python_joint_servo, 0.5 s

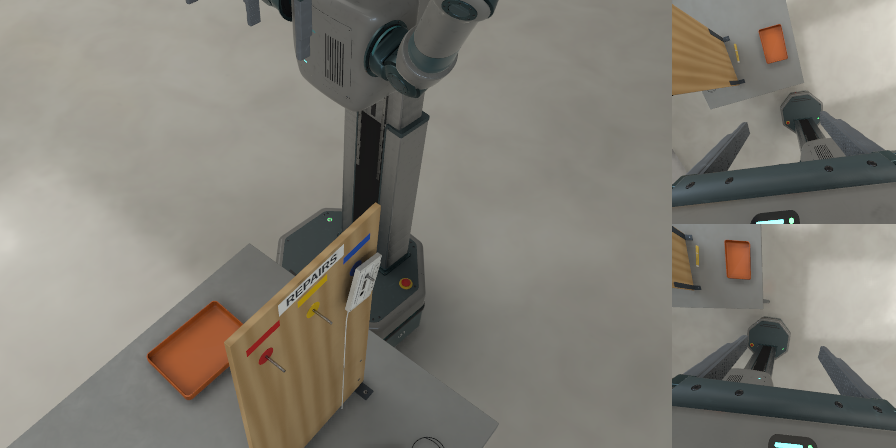R joints 151 31 -105 98 143 -102 66, 419 -143 708, 0 0 -100, 0 -100 0, 128. L joints 159 32 -112 95 147 -105 58, 404 183 743, 0 0 -100, 0 -100 0, 128. Torso joints 787. Base. Camera 1017 985 1423, -44 -46 -77, -73 68 1
right.servo_j([2.637, 0.537, -1.831, 1.707, 2.504, -1.774, 1.147])
right.gripper.move(0.128)
left.servo_j([2.774, 0.566, -1.963, 1.655, 2.569, -1.831, 1.016])
left.gripper.move(0.128)
torso.move(0.787)
base.move(0.000, 0.000, 0.000)

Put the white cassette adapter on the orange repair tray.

right.servo_j([2.637, 0.536, -1.830, 1.705, 2.504, -1.775, 1.147])
left.servo_j([2.777, 0.792, -1.922, 1.701, 2.420, -1.869, 0.762])
left.gripper.move(0.120)
